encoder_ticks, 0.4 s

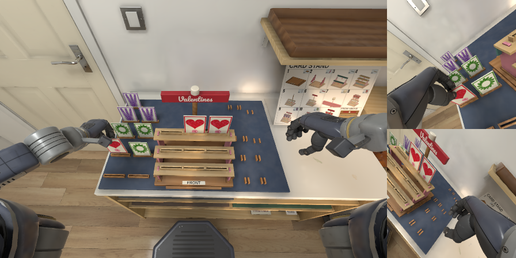R joints 92 56 -58 133 75 -98 8, 340 -291 281, -1 0 -100, 96 29 -1, 32, tips 15 23 124, 21 70 126, 4 70 125, -12 71 122, -27 73 109. L joints 89 85 -112 121 38 -42 55, 427 309 161, 11 -1 -99, -99 0 -11, 0, tips 14 -41 124, 22 -53 125, 6 -54 125, -10 -42 56, -22 -42 51. Torso joints 631. Base. Head 0 54. Camera 105 1 682, 58 0 -81, 0 -100 0
3091,2690,1389,3556,2901,932,2134,32,15,23,124,21,70,126,4,70,125,-12,71,122,-27,73,109,3066,3011,774,3429,2484,1566,2673,0,14,-41,124,22,-53,125,6,-54,125,-10,-42,56,-22,-42,51,631,0,0,2048,2048,2668

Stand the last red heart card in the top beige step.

3091,2688,1386,3555,2897,933,2133,32,15,23,124,21,70,126,4,71,125,-12,71,122,-27,73,109,3006,3105,915,3548,2601,1432,2771,0,16,-60,116,21,-42,121,5,-45,120,-10,-43,56,-22,-42,50,632,0,0,2048,2049,2667
